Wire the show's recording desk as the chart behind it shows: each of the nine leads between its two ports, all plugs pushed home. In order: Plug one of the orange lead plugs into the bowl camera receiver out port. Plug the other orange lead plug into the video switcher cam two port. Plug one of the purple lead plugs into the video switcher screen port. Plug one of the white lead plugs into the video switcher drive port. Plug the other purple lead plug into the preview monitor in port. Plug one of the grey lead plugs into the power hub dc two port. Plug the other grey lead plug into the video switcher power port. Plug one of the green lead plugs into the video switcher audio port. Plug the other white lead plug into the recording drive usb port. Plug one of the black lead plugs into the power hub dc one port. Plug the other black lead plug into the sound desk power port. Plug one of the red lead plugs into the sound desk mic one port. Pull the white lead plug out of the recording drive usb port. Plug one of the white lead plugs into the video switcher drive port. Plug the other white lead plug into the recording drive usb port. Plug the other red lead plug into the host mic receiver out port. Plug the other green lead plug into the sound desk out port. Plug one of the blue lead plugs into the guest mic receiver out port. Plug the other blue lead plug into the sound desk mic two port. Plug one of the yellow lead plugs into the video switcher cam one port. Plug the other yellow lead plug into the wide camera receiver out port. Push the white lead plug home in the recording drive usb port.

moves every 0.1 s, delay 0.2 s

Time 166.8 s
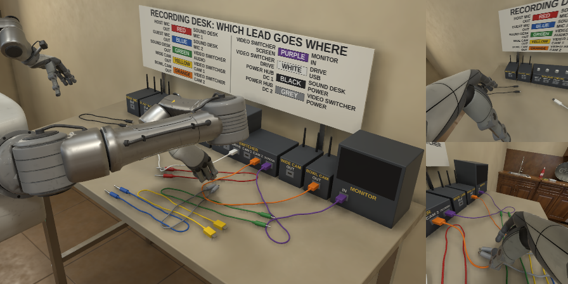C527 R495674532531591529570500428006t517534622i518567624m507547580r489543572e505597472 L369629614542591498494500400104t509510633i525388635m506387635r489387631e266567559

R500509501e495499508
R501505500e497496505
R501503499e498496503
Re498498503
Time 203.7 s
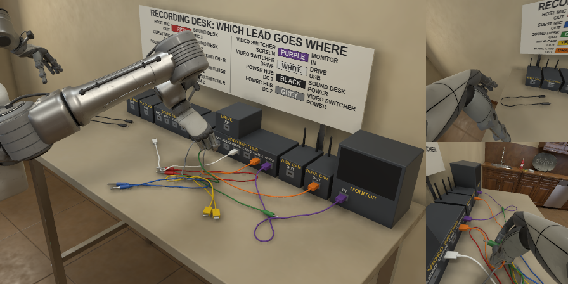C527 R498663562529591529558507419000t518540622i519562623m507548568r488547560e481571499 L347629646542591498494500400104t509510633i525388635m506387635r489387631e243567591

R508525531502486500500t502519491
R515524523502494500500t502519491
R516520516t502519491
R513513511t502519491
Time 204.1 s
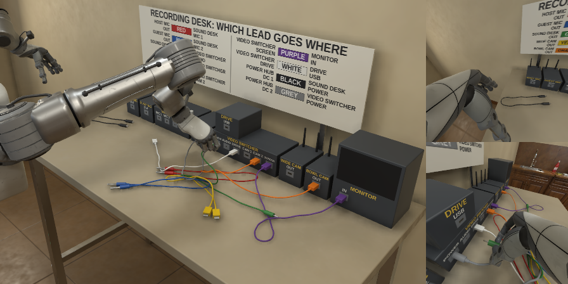C527 R499673577521591536575508434000t518540622i519562623m507548568r488547560e479579506 L347629646542591498494500400104t509510633i525388635m506387635r489387631e243567591

R510507507t502519491
R507504504t502519492i504482490
R505502502t501513495i502487494
R503501501t501508497i502492496m500501499
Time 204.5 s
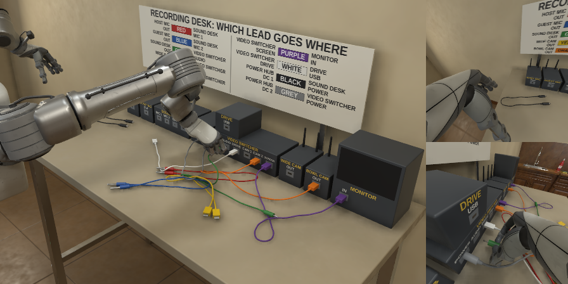C527 R503678581521591536575508435000t518540622i519562623m507548568r488547560e479583508 L347629646542591498494500400104t509510633i525388635m506387635r489387631e243567591

Rt501508497
R500499499t501509497
Rt501509497
hold
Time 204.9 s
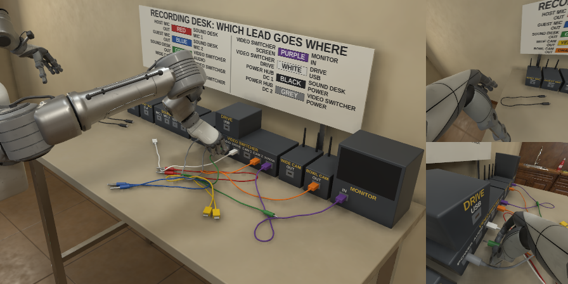C527 R504678582522591537575509434000t518540622i520562623m507549567r488547560e479584509 L347629646542591498494500400104t509510633i525388635m506387635r489387631e243567591

hold
R502499500501501500500
R503499501501503499500
R503499502501504499500
R504498502501504499500
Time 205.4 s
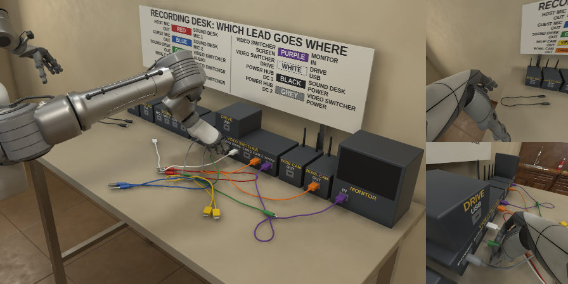C527 R505678582522590537574509434000t518540622i520562623m507549567r488547560e478584509 L347629646542591498494500400104t509510633i525388635m506387635r489387631e243567591

R505498503501503500500
R505499503
R503500503
R502499502
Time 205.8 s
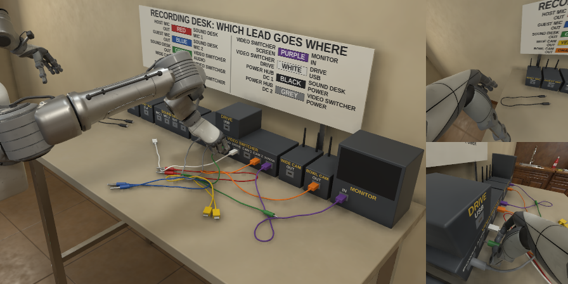C527 R507677584525590537571509430000t518540622i520562623m507549567r488547560e478586511 L347629646542591498494500400104t509510633i525388635m506387635r489387631e243567591

R502499500
Rt502511495i501490495m500499501
R501500499t502514494i502488494
Rt502516494i502486493
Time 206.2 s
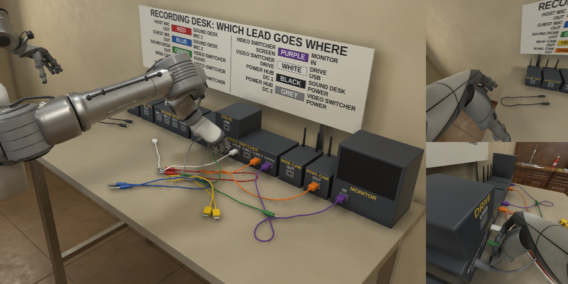C527 R507677584525590537571509430000t518540622i520562623m507549567r488547560e477586511 L346629646542591498494500400104t509510633i525388635m506387635r489387631e243567591

R501499500t502518492i503483491
R504499503t503520491i503481489
R507499505t503520491
R508500505t503520491
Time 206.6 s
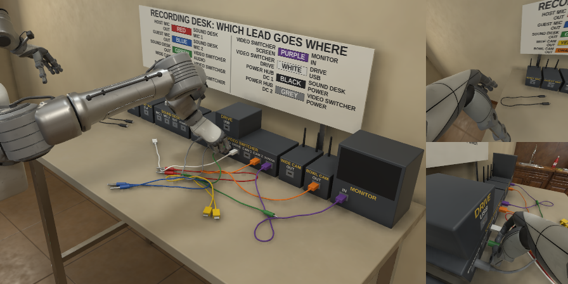C527 R507677585525590537571509430000t518540622i519562623m507548568r488547560e477587511 L347629646542591498494500400104t509510633i525388635m506387635r489387631e243567591

R507499505t503520491i504482490
Rt503520491
Rt503520491
R502499501t503520491
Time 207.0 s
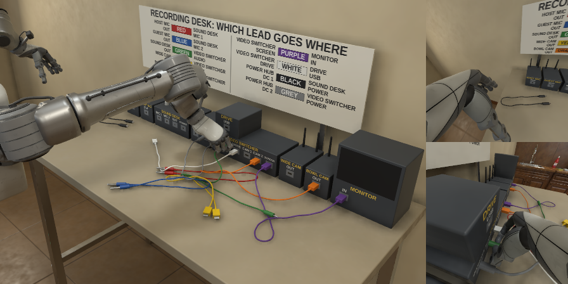C527 R509677587524590536571509430000t518540622i519562623m507548568r488547560e477588512 L346628646542591498494500400104t509510633i525388635m506387635r489387631e243567591

R502499500t503520491
Rt503520491
Rt503520491
Rt503520491
Rt503520491
Rt502515494i503486493
R501499500t501505498i501495498
Rt500499500i499500500
Ri499500500
R501500499t500499500i500501500
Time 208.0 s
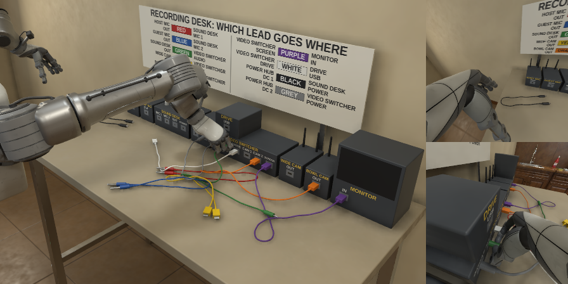C527 R509677586525590537571509430000t518540622i519562623m507548568r488547560e477588512 L347629646542591498494500400104t509510633i525388635m506387635r489387631e243567591

hold
Rt500499500i500501500
hold
R499500498t500499500i500501500
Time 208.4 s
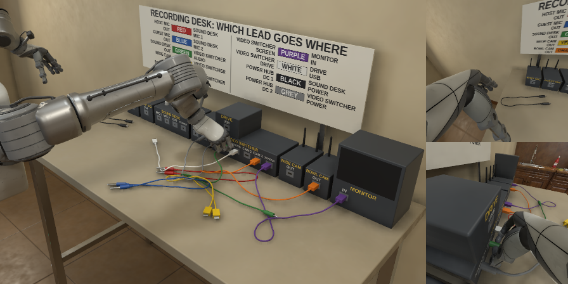C527 R510677587525590537571509430002t518538622i519564623m507548568r488547560e477587512 L347629646542591498494500400104t509510633i525388635m506387635r489387631e243567591

hold
R499498498
R498491496i499501500
R495483493
R489476488m500499503r500499503
R480473484500498500500t500499500m500499506r501497506
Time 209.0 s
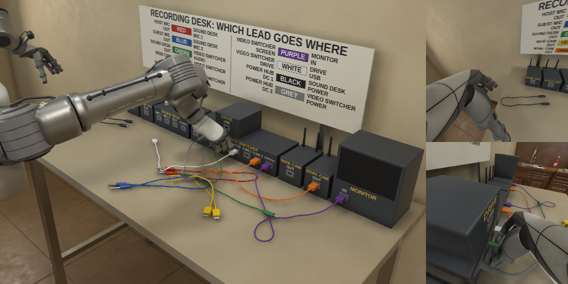C527 R509675586525590537571509430003t518537622i519565623m507548568r488547560e477585511 L347629646542591498494500400104t509510633i525388635m506387635r489387631e243567591

R470476487499492499500m500500506r501497507e499473491
R461481493499487499500i500501501m500500507r501498507e496475495
R456485498499483499500m500500506r500499505e494479499
R455487501499481499500m500499504r500500504
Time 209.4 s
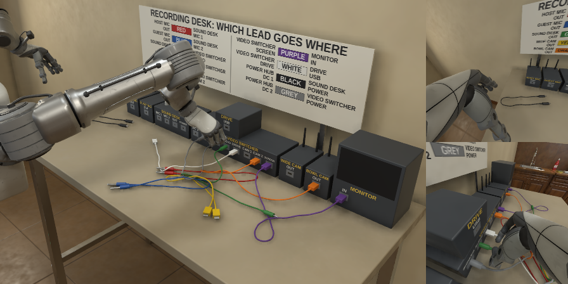C527 R499666581523589538576508436003t517536622i519565623m507548574r489544566e478574506 L347628646542591498494500400104t509510633i525388635m506387635r489387631e243567591

R455489502498481499500t500499501m499500502
R456491503498481499500m499500502
R458493507499481499500
R461496511499481499500m500500501
